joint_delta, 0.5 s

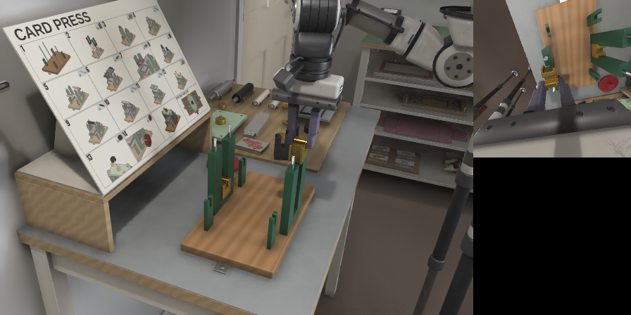R joints 1 108 -82 108 -70 92 20, 499 378 196, 0 0 -100, 100 -3 0, 25. Torso joints 618. Base. Camera 357 1095 550, 30 -82 -48, -93 -37 4

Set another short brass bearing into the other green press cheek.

R500496494504494494501486 B500500500
